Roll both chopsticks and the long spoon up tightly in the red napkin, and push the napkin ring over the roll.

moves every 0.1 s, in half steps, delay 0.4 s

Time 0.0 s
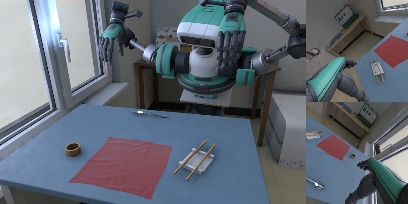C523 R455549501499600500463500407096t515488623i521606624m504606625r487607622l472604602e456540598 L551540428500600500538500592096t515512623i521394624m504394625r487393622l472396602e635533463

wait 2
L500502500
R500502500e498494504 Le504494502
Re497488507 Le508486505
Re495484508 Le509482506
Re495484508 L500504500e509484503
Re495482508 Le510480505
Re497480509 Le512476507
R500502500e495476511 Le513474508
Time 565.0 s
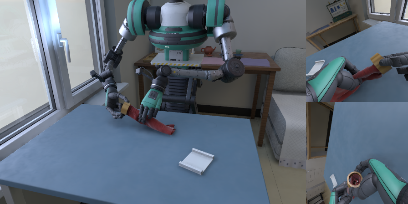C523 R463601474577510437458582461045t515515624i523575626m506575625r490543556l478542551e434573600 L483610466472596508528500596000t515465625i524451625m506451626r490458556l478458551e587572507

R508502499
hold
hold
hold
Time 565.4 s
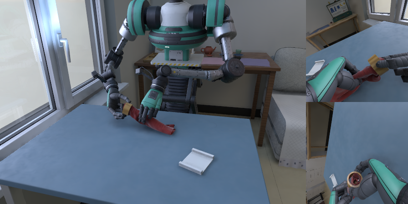C523 R465602474577510437458582461045t515515624i523575626m506575625r490543556l478542551e436574599 L483610466472596508528500596000t515465625i524451625m506451626r490458556l478458551e587572507

hold
hold
hold
hold
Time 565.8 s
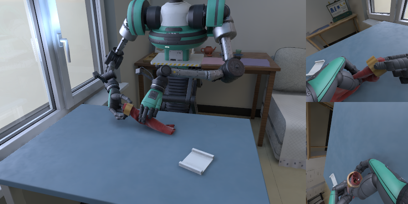C523 R466602473577510437458582461045t515515624i523575626m506575625r490543556l478542551e436574599 L483610466472596508528500596000t515465625i524451625m506451626r490458556l478458551e587572507

hold
hold
hold
hold
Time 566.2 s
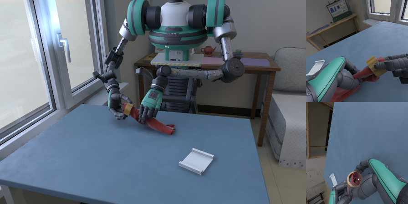C523 R466602473577510437458582461045t515515624i523575626m506575625r490543556l478542551e436574599 L483610466472596508528500596000t515465625i524451625m506451626r490458556l478458551e587572507

hold
hold
hold
hold
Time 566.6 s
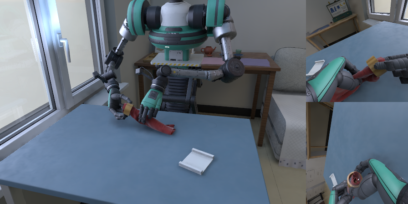C523 R466602473577510437458582461045t515515624i523575626m506575625r490543556l478542551e436574599 L483610466472596508528500596000t515465625i524451625m506451626r490458556l478458551e587572507

R496498501
R491496504t499519497i500492499
R489494504
R488496502
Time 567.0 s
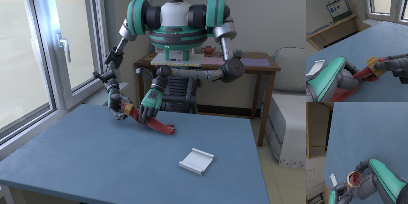C523 R466602473577510437458582461045t515515624i523575626m506575625r490543556l478542551e436574599 L483610466472596508528500596000t515465625i524451625m506451626r490458556l478458551e587572507

R488496502
R488494502
R489494504
R489496504t502519497
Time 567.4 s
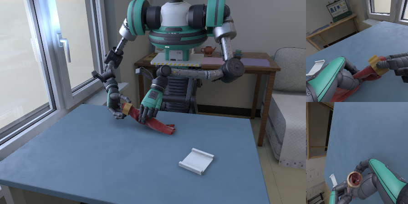C523 R464601474577510437458582461045t514515624i524575626m506575625r490543556l478542551e435573600 L483610466472596508528500596000t515465625i524451625m506451626r490458556l478458551e587572507

hold
hold
hold
hold
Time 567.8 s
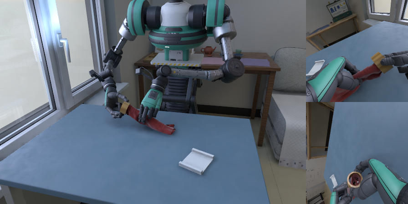C523 R462600475577510437458582461045t514515624i524575626m506575625r490543556l478542551e433572600 L483610466472596508528500596000t515465625i524451625m506451626r490458556l478458551e587572507

hold
hold
hold
Rt503519497
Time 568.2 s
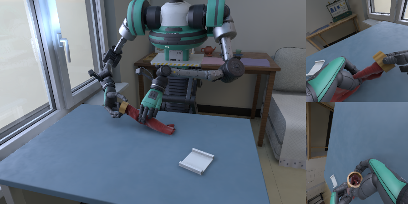C523 R461600475577510437458582461045t514515624i524575626m506575625r490543556l478542551e433572600 L483610466472596508528500596000t515465625i524451625m506451626r490458556l478458551e587572507

hold
hold
hold
hold
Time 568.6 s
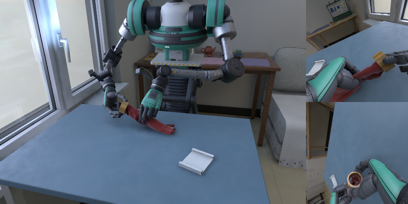C523 R461600475577510437458582461045t514515624i524575626m506575625r490543556l478542551e433572600 L483610466472596508528500596000t515465625i524451625m506451626r490458556l478458551e587572507

hold
hold
hold
hold
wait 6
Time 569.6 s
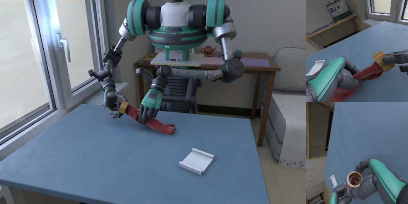C523 R461600475577510437458582461045t516515624i524575626m506574625r490543556l478542551e433572600 L483610466472596508528500596000t515465625i524451625m506451626r490458556l478458551e587572507

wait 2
R501500504
R500502506
R501502508
R501504508
R501504508
R501502508
hold
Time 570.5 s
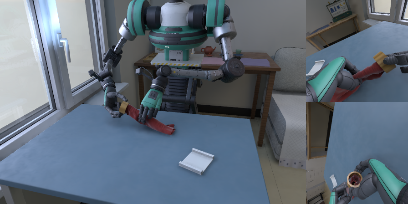C523 R461601476577510437458582461045t516515624i524575626m506574625r490543556l478542551e433572601 L483610466472596508528500596000t515465625i524451625m506451626r490458556l478458551e587572507

hold
R500500500
hold
hold
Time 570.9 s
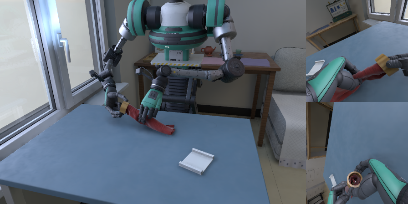C523 R461601477577510437458582461045t516515624i524575626m506574625r490543556l478542551e433571603 L483610466472596508528500596000t515465625i524451625m506451626r490458556l478458551e587572507

hold
hold
hold
hold
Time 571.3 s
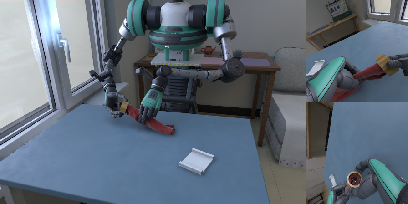C523 R461601477577510437458582461045t516515624i524575626m506574625r490543556l478542551e433571603 L483610466472596508528500596000t515465625i524451625m506451626r490458556l478458551e587572507

Rt500519497i499492498m500491498
hold
hold
hold
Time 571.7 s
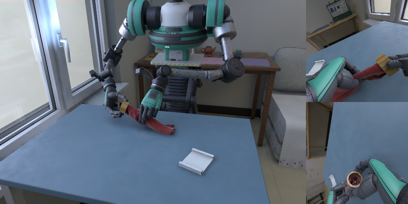C523 R461601477577510437458582461045t516515624i524575626m506574625r490543556l478542551e433571603 L483610466472596508528500596000t515465625i524451625m506451626r490458556l478458551e587572507

hold
hold
hold
hold
